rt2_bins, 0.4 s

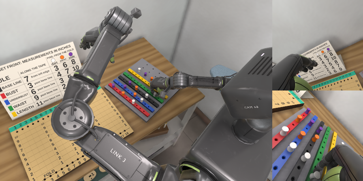R 422 -242 44, 1 0 -100, 100 -1 1, 3, tips 15 34 124, 16 58 125, 7 45 62, -11 43 56, -23 41 51. L 555 3 430, 0 0 -100, -100 0 0, 96, tips 15 12 123, 21 -106 124, 4 -106 125, -13 -107 122, -28 -104 102. Base. Camera 98 374 988, 35 -48 -81, -74 -67 7

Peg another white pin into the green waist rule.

0 128 128 132 128 128 128 211 128 121 128 127 137 128 128 127 131 128 127 131 128 127 130 128 128 128 128 128 128 0 128 128 128 128 128 128 128 128 128 128 128 128 128 128 128 128 128 128
